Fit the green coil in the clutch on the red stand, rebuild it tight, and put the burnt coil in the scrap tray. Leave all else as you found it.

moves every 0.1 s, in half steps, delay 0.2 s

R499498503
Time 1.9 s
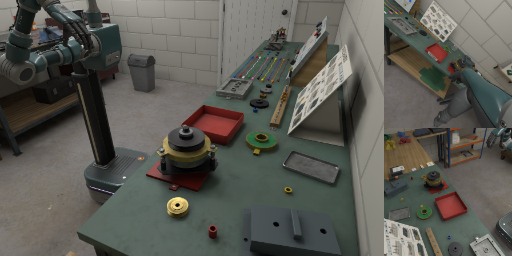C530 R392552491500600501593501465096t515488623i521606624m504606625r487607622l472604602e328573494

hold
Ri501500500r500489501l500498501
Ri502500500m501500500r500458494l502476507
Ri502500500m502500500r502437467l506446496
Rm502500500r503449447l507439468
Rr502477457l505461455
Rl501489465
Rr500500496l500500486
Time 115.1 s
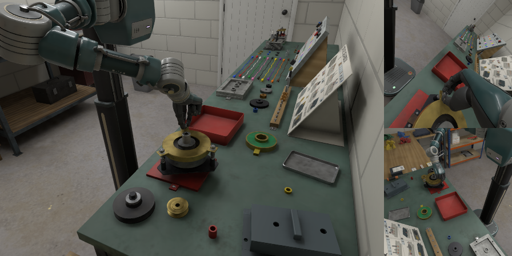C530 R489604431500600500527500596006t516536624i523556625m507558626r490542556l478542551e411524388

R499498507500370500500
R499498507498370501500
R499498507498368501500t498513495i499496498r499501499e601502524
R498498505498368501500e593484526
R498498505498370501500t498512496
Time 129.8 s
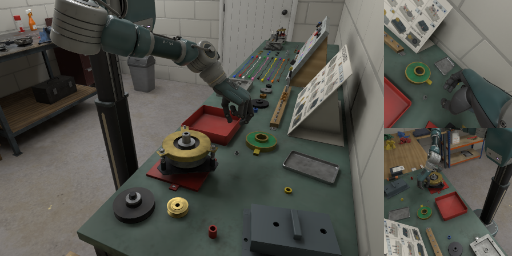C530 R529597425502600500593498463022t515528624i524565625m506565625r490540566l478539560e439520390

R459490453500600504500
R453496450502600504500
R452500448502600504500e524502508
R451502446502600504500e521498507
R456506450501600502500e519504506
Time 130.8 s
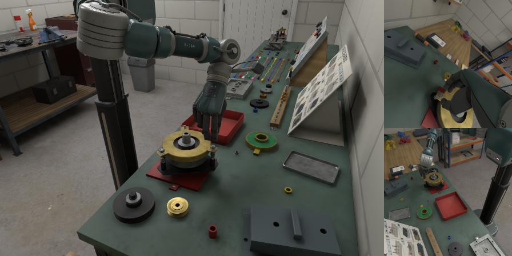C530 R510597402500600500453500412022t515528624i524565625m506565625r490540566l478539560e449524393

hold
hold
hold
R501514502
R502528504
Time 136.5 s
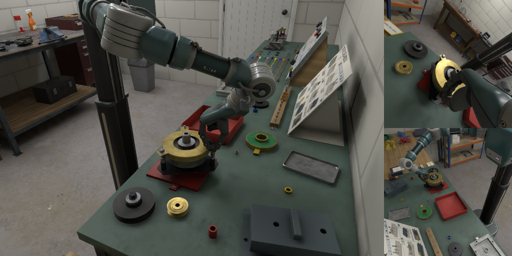C530 R510604402499600501406499535006t516534624i524557625m506554624r490543556l478542551e461526399

R498496501498532501500t500496500i500506500m500508501r500499501l500500501
R498496501498560501500t500494500i500506500m500509501r500498504l500498504
R498498501499592498500t500496500l500499503e464512482
R498498501500614500500t500499500m500503500r500499506l501498505
R496498502500626500500l500500503e424504468
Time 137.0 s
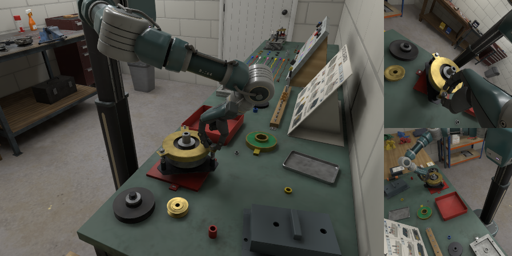C530 R510604402499600500420499559019t515529624i524564625m506563625r490541558l478541553e459527398

R496498502500628500500l500500503
R497496504499628498500r500500502l500500502
R497496504500628500500r500500502e386488476
R497496504500628500500r500500502l501500501
R499496503499622498500r500500502l501500501
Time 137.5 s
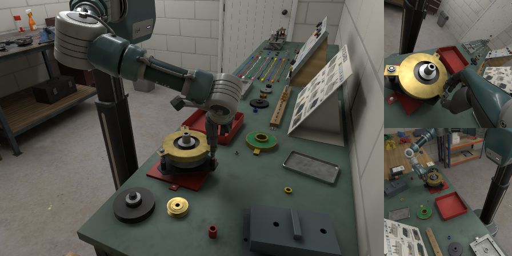C530 R509604402499600500514500599021t515529624i524565625m506565625r490541564l478540558e438528390

R498498505499604498500e422478496
R500498504499582498500r500499501
R500498504499570498500l500499501
R500500504500566500500e473482500
R498498505500562500500
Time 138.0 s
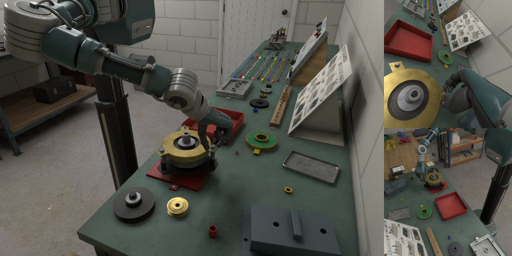C530 R509604401499600500586501551021t515529624i524565625m506565625r490540566l479540559e417522388

R499496507500556500500e490482498
R499498507500554500500
R500498504500554500500
R499500503500560500500
R499500503498568501500
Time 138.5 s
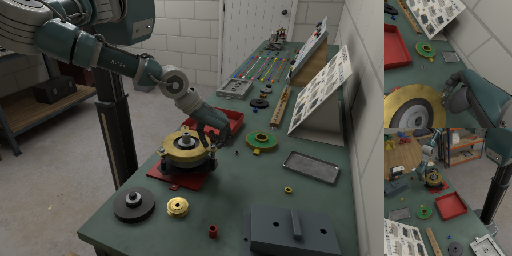C530 R509604402499600500600501503021t515529624i524565625m506565625r490540566l478539560e413519388

R500498504497576499500
R502498504499586498500e539512499
R501498502500602500500
R501500502500618500500
R502500504500628500500e610522511
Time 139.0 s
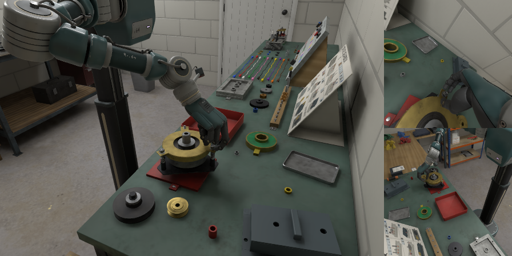C530 R509604402500600500582501442021t515529624i524565625m506565625r490540566l478539560e416522388

R502500504499630503500
R501498502499630503500e610522524
R497500504499624503500t500503500i500496500m500498500
R497500504499610503500t500505500i500495500m500496500
R498502505502586504500i500495500e551522522
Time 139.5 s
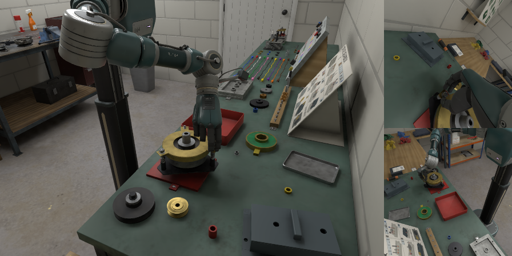C530 R510604402501600500487500401021t515529624i524565625m506565625r490540566l478539560e441527391

R499504503501550502500t500505500i500494500m500496501
R499504503t500504500i500495500m500496501
Rt500504500i500494500m500495500
Rt499499500i500499500m500494500
Rt500503499i499498499m500498499
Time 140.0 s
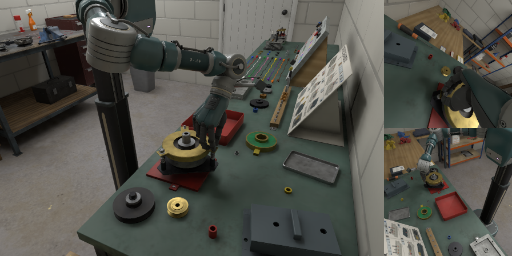C530 R510604402500600500441500419008t516535625i524557626m506559626r490540566l478539560e452532395

Rt500509497i498496498m500497498r500500499l501500499
Rt501515495i498493497m500496497r500500497l501500497
R498500505500480500500
R497500504500450500500t501515495m500494497r500500497l501501497
R497500504502416499500t500514495i499492497r500500497l501501497e452478479
R497500504502390499500m499493497
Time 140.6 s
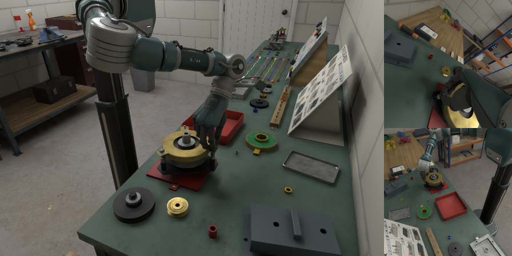C530 R510604402499600500444499417006t516536624i524556625m506558625r490540564l479539557e451532395

R497500504501376497500r500500497l500500498e408468472
R497498504499372498500
R497498504499370498500i498493498r500501497l500500498
R499498503500370500500
R499498503499380498500e409474496
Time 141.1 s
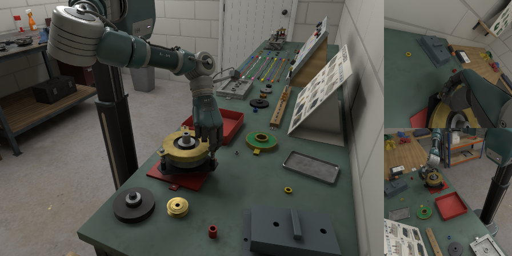C530 R510605402500600500530501405004t515537624i525555625m506556625r490540560l479540554e434525389

R499498503499398498500t502513496r500501498l500501499
R497500504502412499500
R499500503502424499500
R500500504501436497500r499501499l500501499
R500498504499444498500
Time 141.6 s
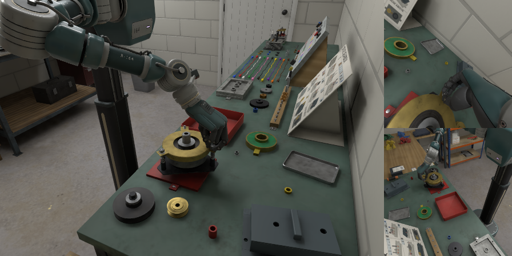C530 R509605402499600500595501469004t515537624i524555626m505557625r490541557l478541552e414520388

R500498504500448500500t502512496m501495497r500502499
R499498503500448500500t503513495i498493497m500494497
R499498503500446500500t502512496m500495497
R500498504499442498500t502510497i498494498m500495498
R500498504499438498500t502509497i498494498m500496498
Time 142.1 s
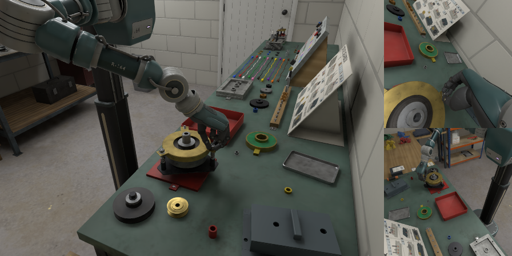C530 R509605402499600500598501519004t515537624i524555625m506557625r490543556l478542551e414518388

R500498504499434498500t502510497e517550503
R500498504500424500500t502511497
R500498504500404500500t502512496
R500500504500386500500t502513495i498492497m500495497
R500500504500374500500t502511496i498493497
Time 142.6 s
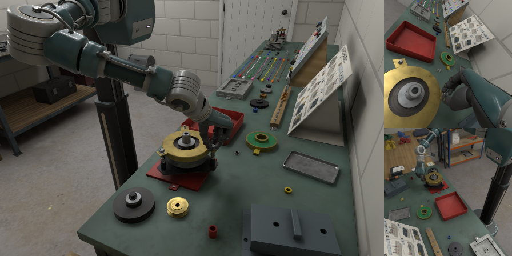C530 R509605402499600500574500567004t515537624i524555626m505557625r490543556l478542551e418525388

R500500504500372500500t502513496i498492497
R500500504500370500500e615510530
R498500505500370500500t502514495e608494534
R498500505498370501500
R498500505498376501500t501509498i499496499m500497499e578490533
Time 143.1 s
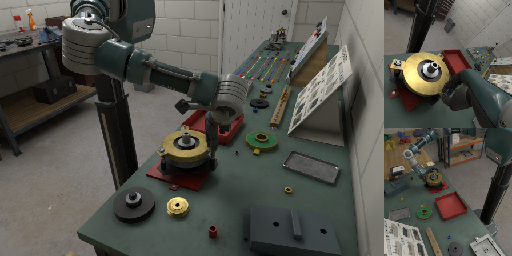C530 R510605402500600501480499598004t515536624i524555625m505556625r490543556l478542551e443531392

R498500505498394501500t500501500i500499500m500499500
R497498504498420501500t499499500i500501500m500501500
R497500504497458499500t499499500m500503500
Rt499499499i499502499m500504500
R498498501t499499499i500502499m500504500
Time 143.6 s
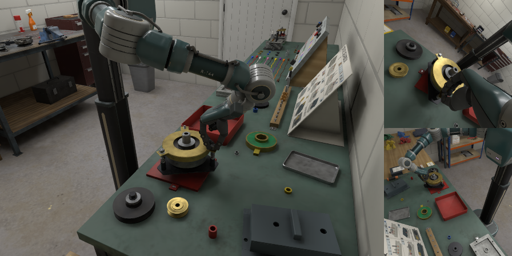C530 R510604402499600501409499541007t517534625i524556626m505556625r490543556l478542551e459528398

R498496501498512501500t499495499i500508499m500506500r500498502l500499502
R498496501498540501500t499494499i500508500r500499504l500499503
R498498501498572501500t499497500i500505500r500498507l501497504e480508490
R497498499500600500500i500501501m501502501l501499505
R498498501500618500500r500500504e436506474
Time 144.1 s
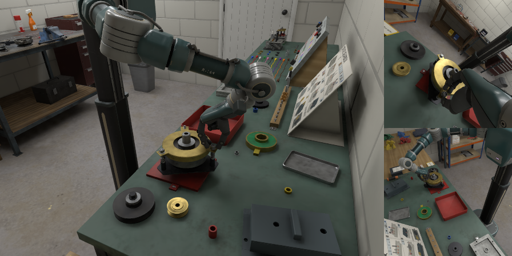C530 R510604402499600500411499545019t515529624i524564625m505563625r490542558l478541552e459529398

R496498502500628500500r500500502l500500503
R497496504500630500500r500500502e397496468
R497496504499630498500l500500502
R497498504499628498500r500500502
R497498504499626498500r500499501e388480486
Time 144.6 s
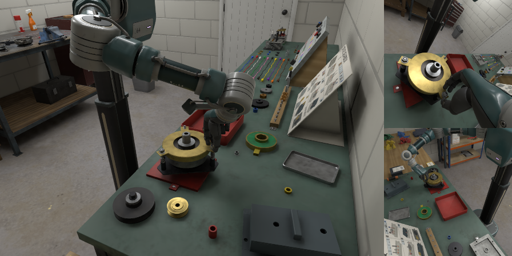C530 R510604402499600500488500599021t515528624i524565626m506565626r490541564l478539558e442529391

R497498504499616498500
R498496505499596498500
R498498505499578498500e451478500
R500498504500568500500
R500500504500564500500
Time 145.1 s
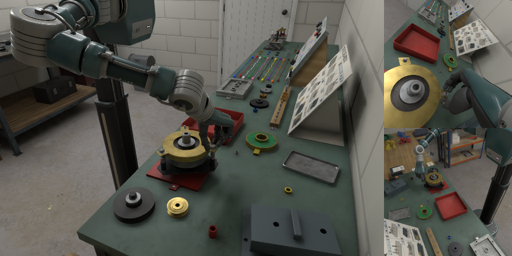C530 R509604402499600500578501563021t515528624i524565626m506565626r490540566l478539559e417525388

R499500507500562500500
R498498505500560500500
R498498505500558500500e484516503
R500498504500560500500
R499500503500570500500e493538504
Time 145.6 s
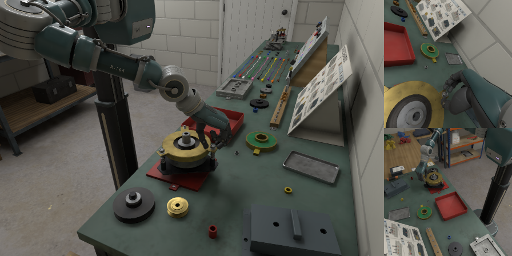C530 R509604402499600500599501512021t515528624i524565626m506565626r490540566l478539559e412521388

R501496502499580498500e504546505
R499498503497590499500e521556506
R502498504497604499500
R502500504500620500500
R504500503500628500500e601546511
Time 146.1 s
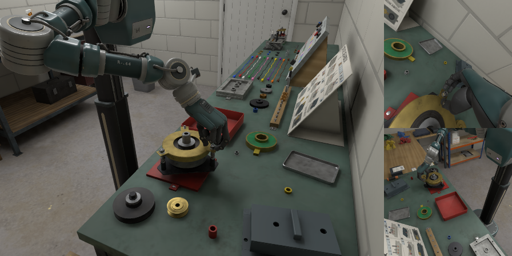C530 R509604402499600500588501452021t515528624i524565626m506565626r490540566l478539559e412531389

R502500504499630503500t500502501i500496500m500497500e613536516
R501498502499628503500t500504501i500494500m500494500
R499498503499626503500t500505500i500494500e600536531
R497500504499612503500t500507500i500493500m500494500e584514526
R500500504499590503500t500506500i500494500m500494500e569490518
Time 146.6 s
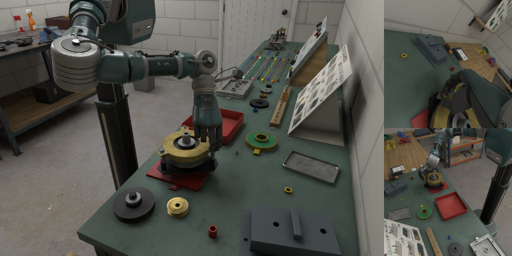C530 R510604402501600501501501400017t515530625i524561626m506562626r490540566l478539559e435542393

R499500503499552503500t500505500i499498500m500494500
R499502503501520502500t501503499i499496499m500498499
Rt502509497i498494498m499496497r500500499l501500499
Rt503514495i498491497m499495496r500500497l501500497
Rt503517494i498490496m499493496
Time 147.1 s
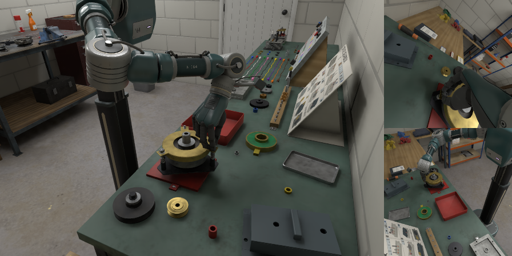C530 R510604402500600500441500419007t514535625i524557626m507556626r490540566l478539559e448543397

Rr500500497
Rt504515495r500500497l500500498
R499500503500484500500l500500498
R497498504500454500500r500500497l500501498e478480486
R497498504499420498500m500494497r500500497l500501498
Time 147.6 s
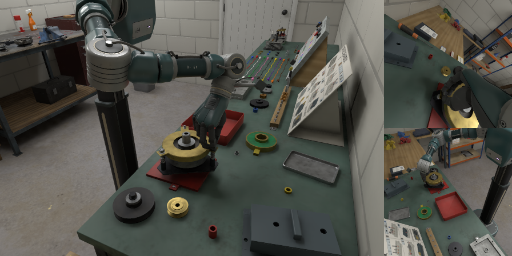C530 R510604402499600500441500419004t513536624i525556626m506556625r490540562l479540556e448543397

R499498503499394498500
R498498501500378500500r500501498l500501498
R499498503500372500500t501510497i497493497m501496498l500501498e396458473
R499498503500370500500t501511496i497492497
R499498503502372499500t501513496m500495498r499501499l500501499
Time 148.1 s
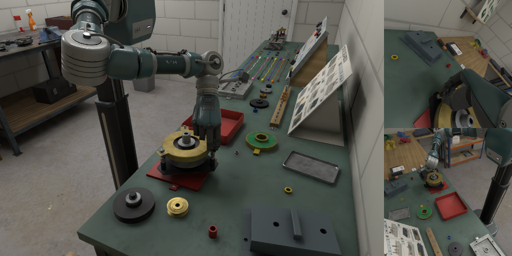C530 R509604402499600500507500400003t515537624i525556626m505555625r491540558l479541553e435537391

R500498504501382497500t501514495i498490497m500494497
R500498504501398497500t500514495r499501499e435468499
R500498504499412498500i497489496r500502499
R500498504500422500500
R500498504502430499500
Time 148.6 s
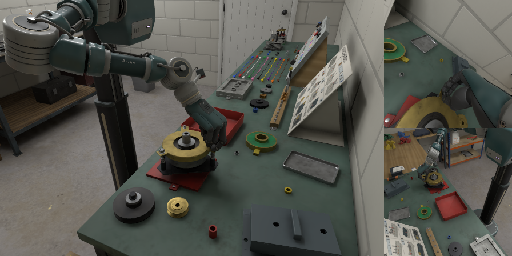C530 R509604402499600500589501455003t516537624i525556626m506556625r490541557l478542551e413528389

R500498504502436499500
R500498504499438498500e508490498
R500498504499438498500
R500498504500436500500
R500498504500432500500e532504498
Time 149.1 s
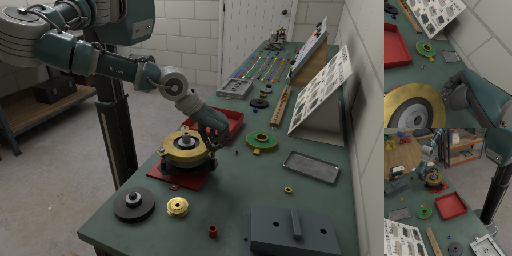C530 R509604402499600500599501514004t514537624i525555626m506556625r490543556l478542551e410524389

R500498504500430500500
R500498504500420500500
R500498504500402500500
R500498504502384499500
R498498505502374499500e612518514
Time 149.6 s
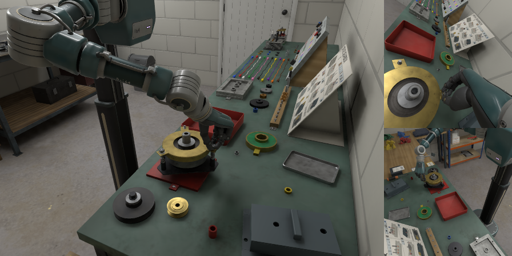C530 R509604401499600500575501567004t514537624i525555626m506555625r490543556l478542551e418526388

R498498505500372500500
R498498505497370499500
R498498505500370500500e611506535
R498500505500370500500
R498498505498378501500t501509497i498495498m500497498
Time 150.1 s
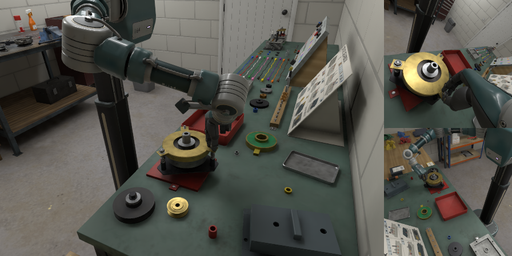C530 R510604402500600500480500598004t514537624i525555626m506555625r490543556l478542551e443530392

R497498504497394499500t500502500i500499500m500499500e549490523
R497498504498420501500t500499500i500501500m500501500
R497498504498458501500t499499500i500501500m500502500
Rt499498500i500502500m500503500
Rt499499499i500502499m500504500
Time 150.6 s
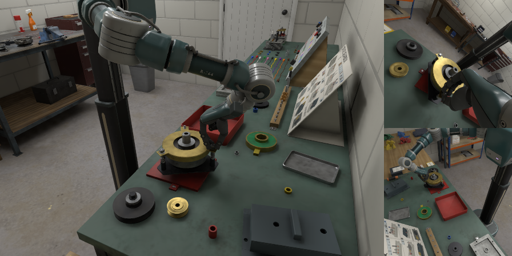C530 R510604402500600501409499540006t515535625i525557626m506555625r490543556l478542551e459528398

R498498501498512501500t499494499i499509499m500508500r500498502l500499502
R498498501498540501500t500494499i499507499r500499504l500499503
R498498501497572499500t500496500i499505500r500497505l501498505e477508489
R497498499499602498500t501499500r500499506l500499503
R496498502500618500500r500500504e436506474
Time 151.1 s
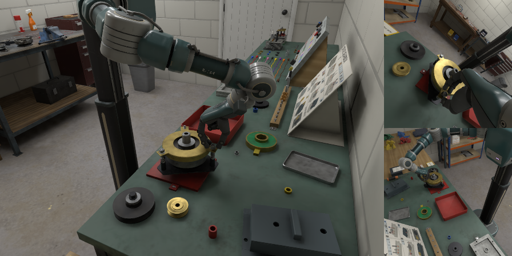C530 R510604402499600500410499545019t514529624i524564625m506563625r490541558l478541553e459529398

R496500502500626500500r500501503l500500502
R497498504500628500500r500500502
R497496504500630500500r500500502e386490471
R497496504499628498500l500500501
R497498504499626498500r500500501
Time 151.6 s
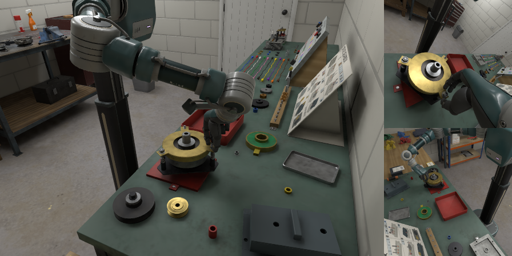C530 R510604402499600500487500599022t515528624i524565625m506565625r490541564l478540557e442530392

R497498504499618498500e407476492
R497498504499598498500l501499501
R500498504499578498500
R500500504500570500500
R500498504500566500500l500500501
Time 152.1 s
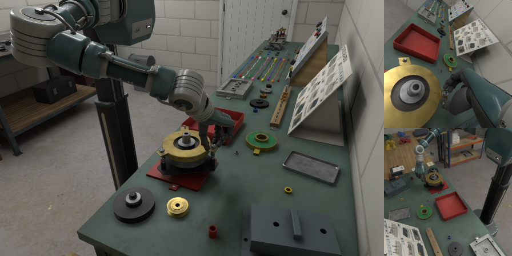C530 R509604401499600500578501562022t515528624i524565625m506565625r490541566l478540558e417525388

R498496505499564498500
R496498506499560498500
R499498507500560500500e486514503
R500500504500562500500e488530503
R499500503500574500500e497536504
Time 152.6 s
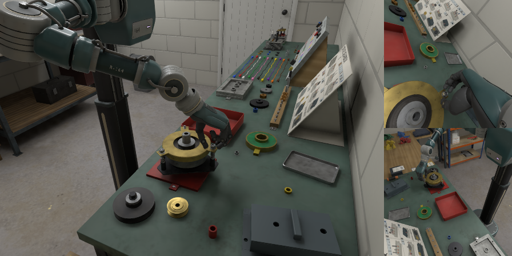C530 R509604402499600500599501511022t515528624i524565625m506565625r490541566l478539560e411522388

R498498501500584500500
R502496504499592498500
R504498503498606501500
R502500504498622501500
R502500504498628501500
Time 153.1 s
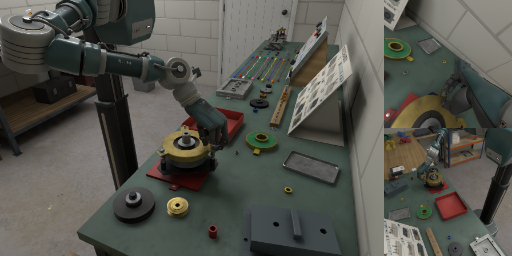C530 R509604402499600501586501449022t515528624i524565625m506565625r490541566l478539560e413529389

R501500502498630501500t500502500i500496500m500496500
R501500502501630502500t500503500i500495500m500495500e607542528
R500500504501624502500t500503501i500495500
R498498505499608503500t500503501i500495500m500495500e579516526
R498500505500582504500t500504500i500495500m500495500e560496517
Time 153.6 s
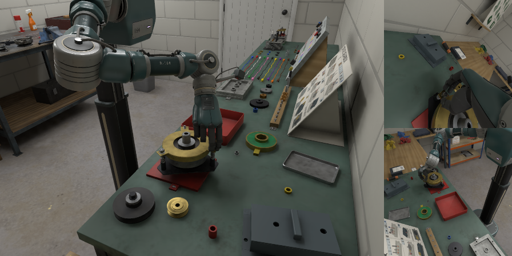C530 R510604402501600501496501400017t515530624i524562625m506562625r490541566l478539560e436541393

R499498503499546503500t500505500i500495500m500495500e537482507
R499500503t500506500m501500500
Rt500501499i499498499m500499499
Rt500506498i499496499m500496498r500500499l500500499
Rt501510496i499494498m499493497r500500497l501500497
